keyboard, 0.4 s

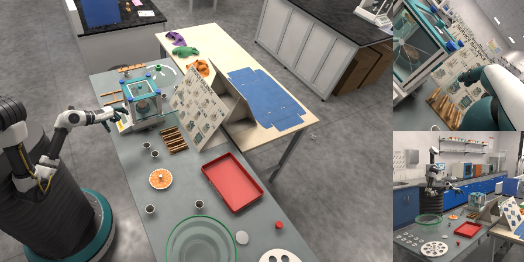R -329 919 813, 44 88 16, 63 -44 64, 96, tips 15 -12 123, 23 106 124, 6 106 125, -10 40 66, -21 39 60. Base. Camera 1123, 5 76 64, 100 -6 0

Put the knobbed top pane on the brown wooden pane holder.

> d33 r51 w14 i2 e5 j2 x25 thumb 0 17 1 index 1 -19 1 middle 0 -17 0
